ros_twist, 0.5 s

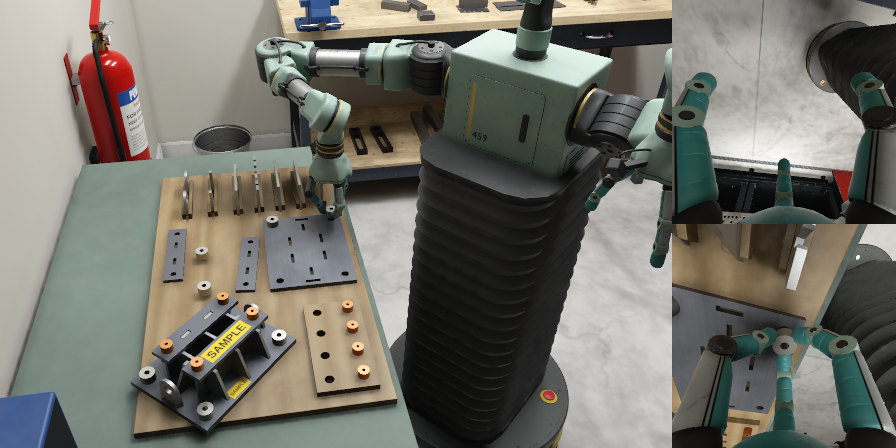R 309 -286 905, 0 0 -100, -57 82 0, 19, tips 0 -17 146, 16 9 146, -16 9 146. L 333 360 1186, 0 0 -100, 0 -100 0, 142, tips 0 82 147, 71 -41 147, -71 -41 147. Base. Camera 1208 510 1753, -61 -53 -60, -65 76 -1

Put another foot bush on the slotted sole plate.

right_twist: {linear: {x: -0.001, y: 0.000, z: -0.026}, angular: {x: 0.00, y: 0.00, z: 0.00}}
right_gripper: {position: 0.005}
right_thumb: {thumb_x: 0.000, thumb_y: 0.000, thumb_z: 0.000}
right_index: {index_x: 0.000, index_y: 0.000, index_z: 0.000}
right_middle: {middle_x: 0.000, middle_y: 0.000, middle_z: 0.000}
left_twist: {linear: {x: 0.000, y: 0.000, z: 0.000}, angular: {x: 0.00, y: 0.00, z: 0.00}}
left_gripper: {position: 0.142}
left_thumb: {thumb_x: 0.000, thumb_y: 0.000, thumb_z: 0.000}
left_index: {index_x: 0.000, index_y: 0.000, index_z: 0.000}
left_middle: {middle_x: 0.000, middle_y: 0.000, middle_z: 0.000}
cmd_vel: {linear: {x: 0.000, y: 0.000}, angular: {z: 0.000}}
